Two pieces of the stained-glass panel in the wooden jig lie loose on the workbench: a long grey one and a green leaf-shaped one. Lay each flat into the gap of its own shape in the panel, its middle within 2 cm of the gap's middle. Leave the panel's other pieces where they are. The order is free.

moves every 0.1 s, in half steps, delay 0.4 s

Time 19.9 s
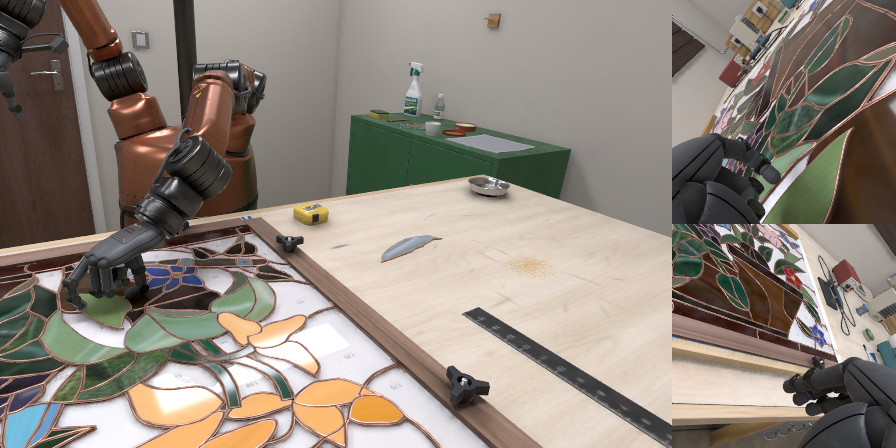C523 R352545444499600500479500402081t513490603i518589604m503590605r489590602e335467536 L427588375487597481559523578033t514491592i513427595m505462553r491463547e442529474

L495498506500464500500t499494499i500505500m500501505r500502504
L496500505500464500500t500499499i500500499m500500503r500500503
L496500505500466500500t500499500i500501499m500500501r500500501
L496500505500466500500t500501499i500500498m500500502
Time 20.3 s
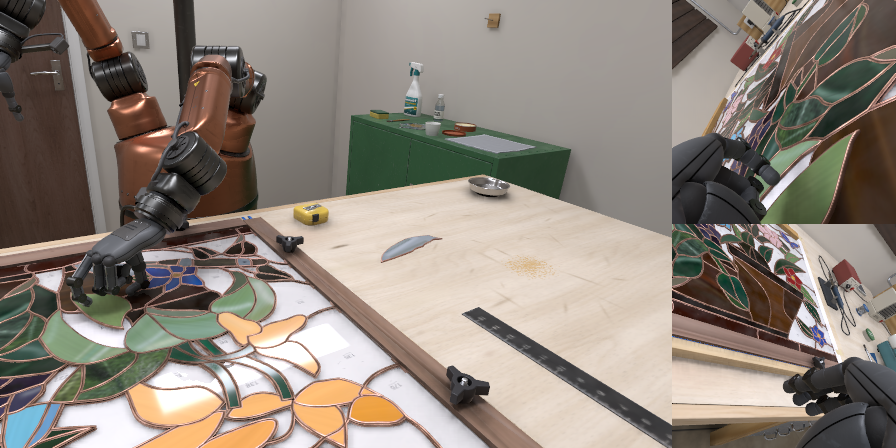C523 R352545444499600501479500402081t513490603i518589604m503590605r489590602e335467536 L428587376490597480545522587032t513491592i513430593m506464559r491466553e441519476

L495500506501464498500t500499500i500501500m500499500
L495502506501464498500t500499499i500502499m500500501
L493502505500466500500t500498500i500501500
L494504504500464500500t500497499i500503499m499500500
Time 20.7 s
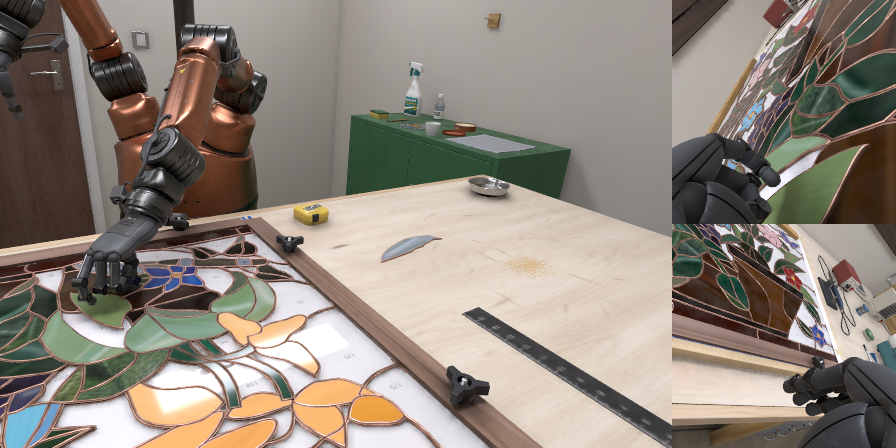C523 R352545444499600501479500402081t513490603i518589604m503590605r489590602e335467536 L427588377495597478520522595028t513489591i513432592m505464562r491466555e435512478

L493502501501466498500t500499500i500501500
L489496499499480497500t500499500i500503500m500500499
Lt500501500i500501500m501500500
Li500500499
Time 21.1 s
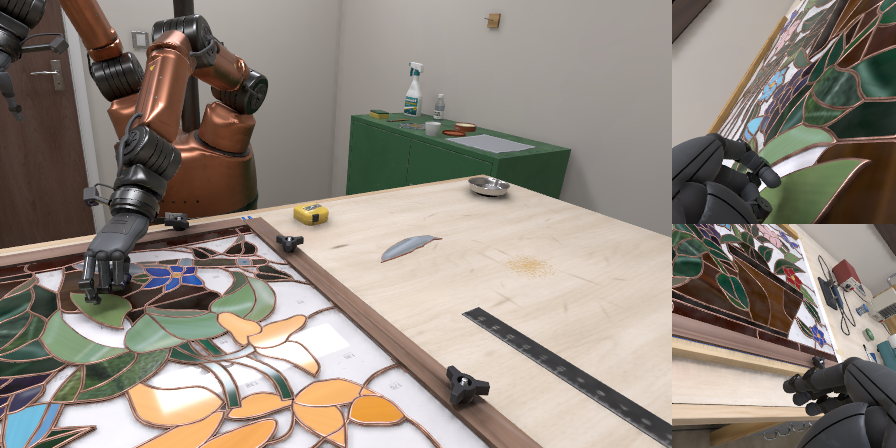C523 R352545444499600501479500402081t513490603i518589604m503590605r489590602e335467536 L426588378500598478498522597026t513487591i513433592m505464563r491466555e425510479

Li500499500
L500500500500500500500
L500502496
L501502489m499500500
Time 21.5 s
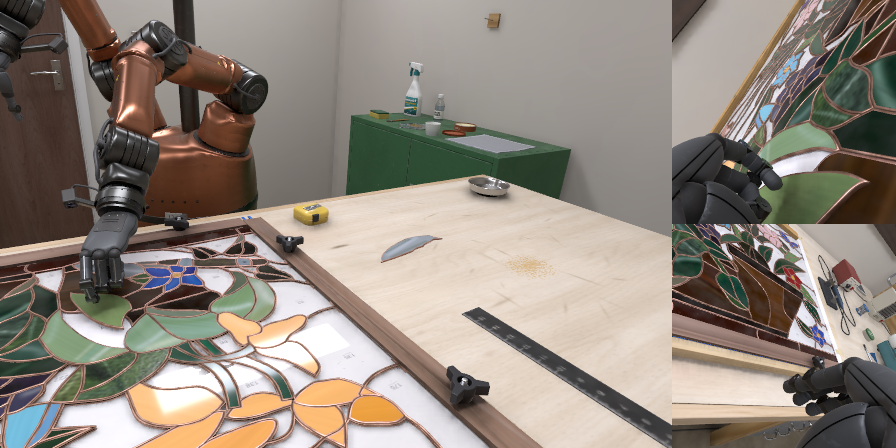C523 R352545444499600501479500402081t513490603i518589604m503590605r489590602e335467536 L425588378504597478486523596024t513486590i513435591m506463562r491466555e410516481

L504500482
L506498478
L508500479
L507500481
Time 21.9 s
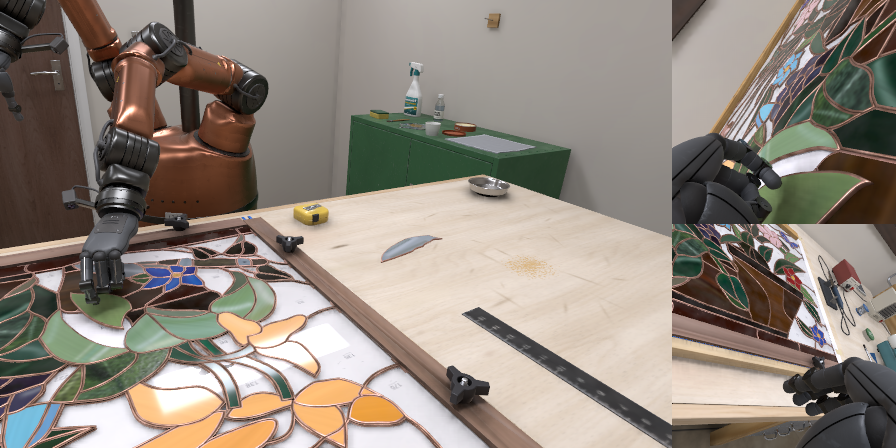C523 R351545444499600500479500402081t513490603i518589604m503590605r489590602e335467536 L425588377504597478486523596025t513487590i513434591m506463562r491466555e409518481

L508498479
L505498480
hold
L501500498
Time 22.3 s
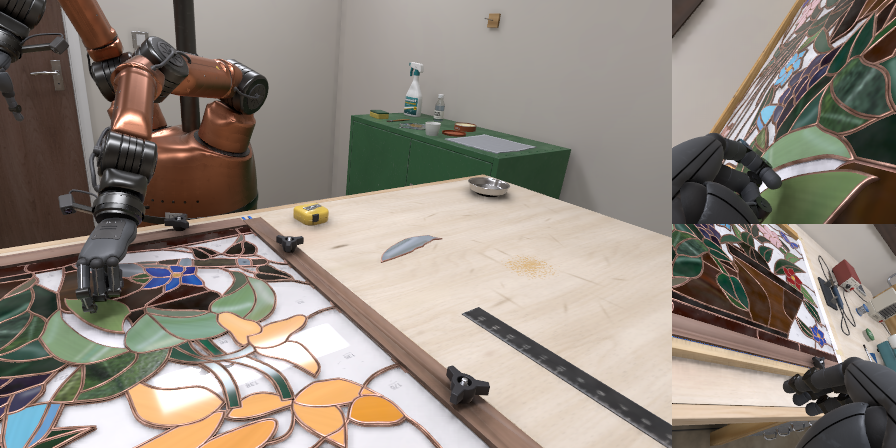C523 R352545444499600500479500402081t513490603i518589604m503590605r489590602e335467536 L426588372504597478486522596025t513487590i513434591m505464562r491466555e411524479

hold
hold
L496498505497500501500
L490496511496500500500
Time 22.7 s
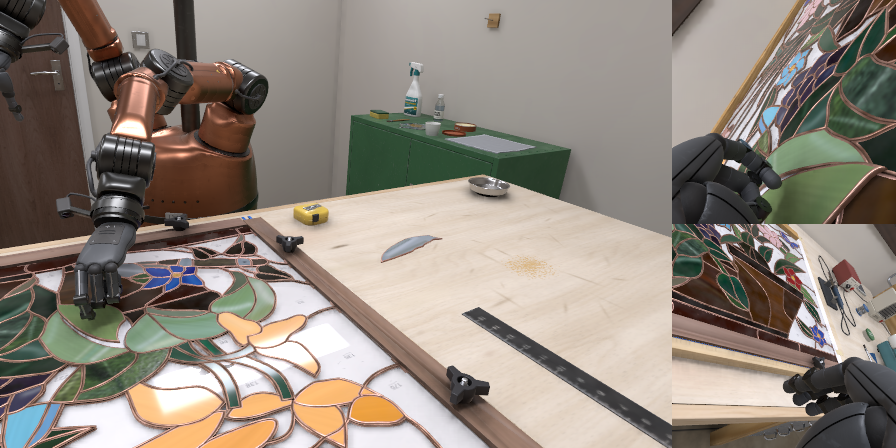C523 R352545444499600500479500402081t513490603i518589604m503590605r489590602e335467536 L427588370504597478486522596025t513487590i513434591m505464562r491466555e413528478

L487498509496500500500t501500500
L488500501496500498500
L495500493
L500500491
L505500489
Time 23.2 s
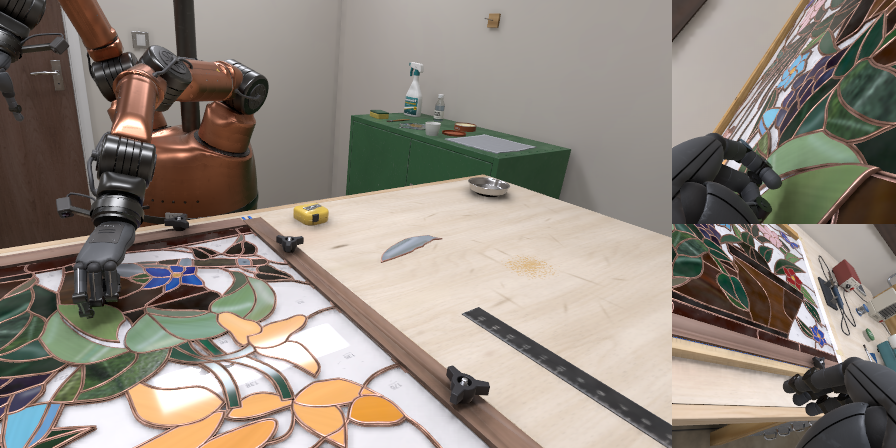C523 R352545444499600501479500402081t513490603i518589604m503590605r489590602e335467536 L426588371503597476486525596025t513487590i513434591m505464562r491466555e411525479

L508500488
L510500489
L509500491
L509500491t499500500
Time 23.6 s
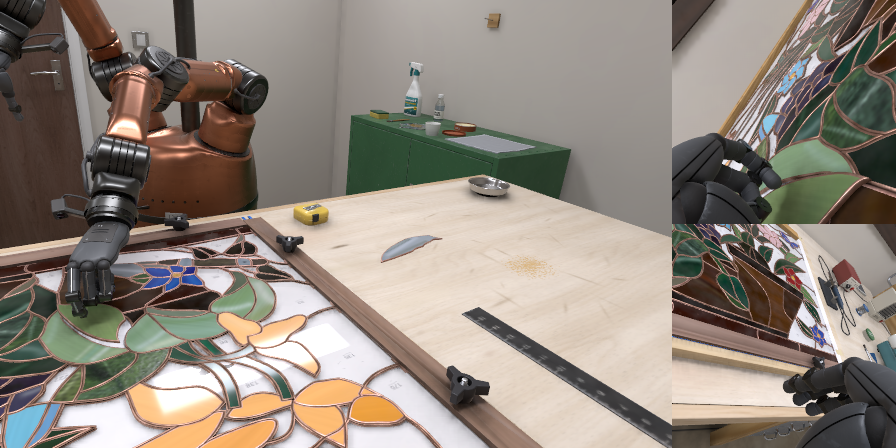C523 R352545444499600501479500402081t513490603i518589604m503590605r489590602e335467536 L425588370504597475486526596025t514487590i513434591m505464562r491466555e411528478

L508500493
L507500495
L504498495
L503494499
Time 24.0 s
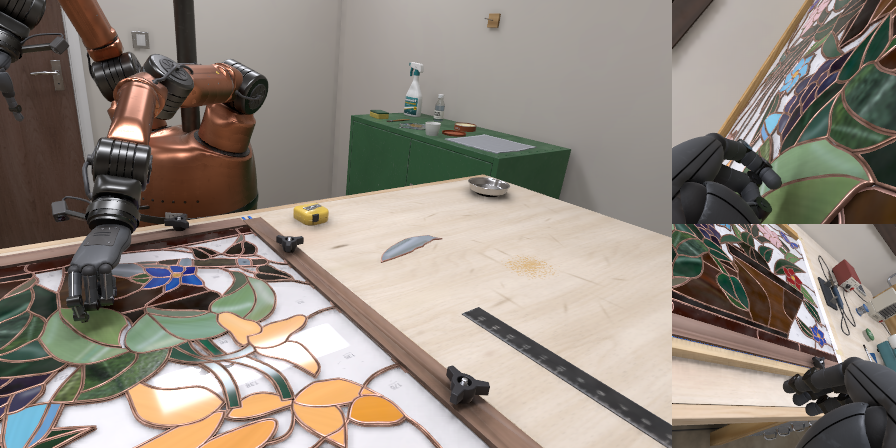C523 R352545444499600500479500402081t513490603i518589604m503590605r489590602e335467536 L426588367504597475486526596025t514487590i513434591m505464562r491466555e414532477

L500486504t500504501i500494502
L499472506t500509506i500492505
L502462510i500492505
L508452520
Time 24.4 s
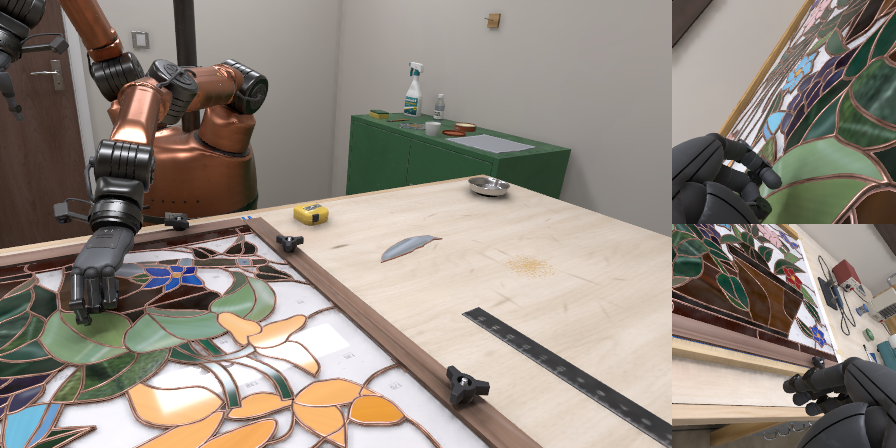C523 R352545444499600500479500402081t513490603i518589604m503590605r489590602e335467536 L428588366504597475486526596025t513487590i513434591m505464562r491466555e416533476

L515450534
L518456545
L518468549500500500500e509408527
L516480541e519426520
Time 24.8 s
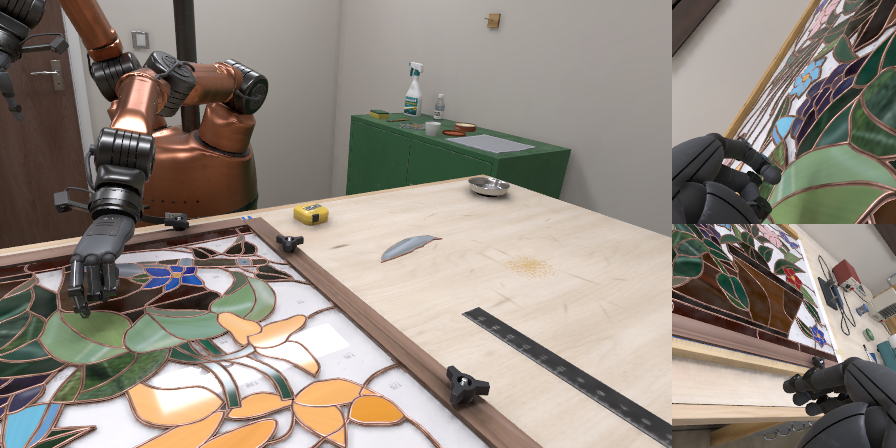C523 R352545444499600501479500402081t513490603i518589604m503590605r489590602e335467536 L428582368504597475486526596037t513495596i513426596m505464562r491466555e413524478

L510486529e517450515
L506492516e511474510
Le503492504
hold
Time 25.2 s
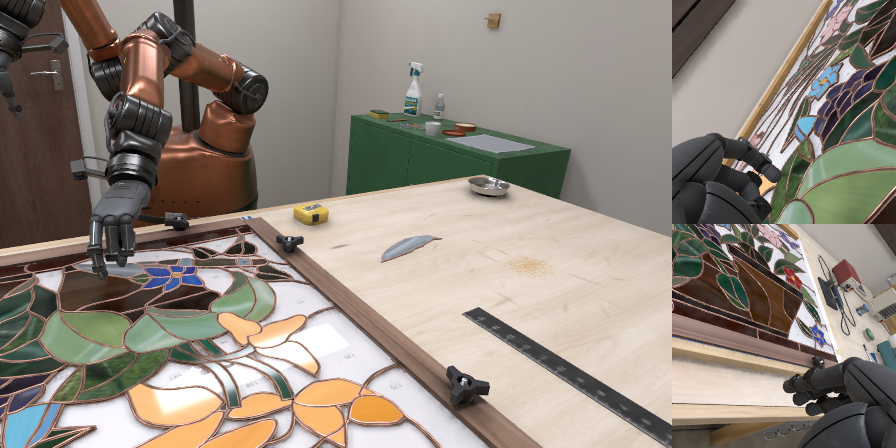C523 R351545444499600501479500402081t513490603i518589604m503590605r489590602e335467536 L432574377504597474486526595039t513496596i513425597m505464562r491466555e414506483

hold
L520500514502496501500
L541498529505492503500
L561496543510488503500
